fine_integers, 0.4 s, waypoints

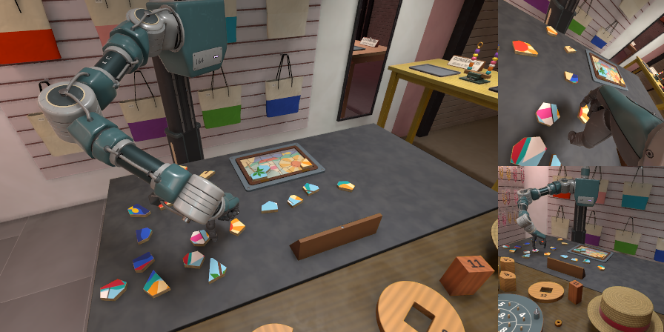R 446 -312 55, 0 2 -100, -49 87 2, 37, tips 15 11 124, 15 82 125, 6 44 74, -10 40 66, -22 39 60. Base. Camera 806 -601 562, -53 62 -58, 77 64 -3
44552,-31218,5526,-7949,30332,270,3701,1532,1117,12441,1496,8243,12530,632,4393,7418,-974,4012,6577,-2158,3872,5985,0,0,0

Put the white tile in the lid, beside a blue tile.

44109,-40184,3777,-11275,29323,-97,3643,1527,1127,12442,1496,8262,12529,633,4402,7418,-976,4019,6556,-2141,3871,5993,-20,7,0
